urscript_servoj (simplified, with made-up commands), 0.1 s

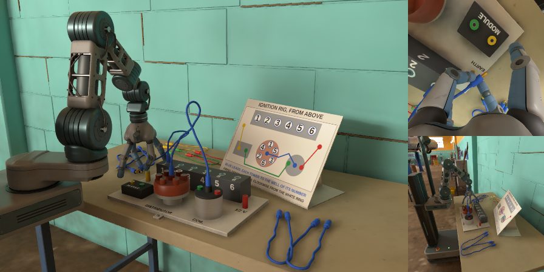R joints 55 -77 8 133 1 37 -70, 425 -38 64, 3 -1 -100, 0 100 -1, 11, tips 0 -14 156, 98 0 156, 0 17 157, -101 0 155. Torso joints 571. Base. Camera -398 -1075 529, 71 65 -27, 67 -74 -2
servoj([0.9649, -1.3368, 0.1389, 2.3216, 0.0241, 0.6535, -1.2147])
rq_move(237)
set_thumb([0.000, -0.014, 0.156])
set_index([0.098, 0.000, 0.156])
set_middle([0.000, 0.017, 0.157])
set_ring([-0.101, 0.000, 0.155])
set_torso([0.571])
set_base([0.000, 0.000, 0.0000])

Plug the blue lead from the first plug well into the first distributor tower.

servoj([0.9677, -1.3336, 0.1581, 2.3300, 0.0236, 0.6260, -1.2181])
rq_move(254)
set_thumb([0.000, 0.001, 0.147])
set_index([0.100, 0.000, 0.155])
set_middle([0.000, -0.008, 0.141])
set_ring([-0.100, 0.000, 0.155])
set_base([0.000, 0.000, -0.0002])
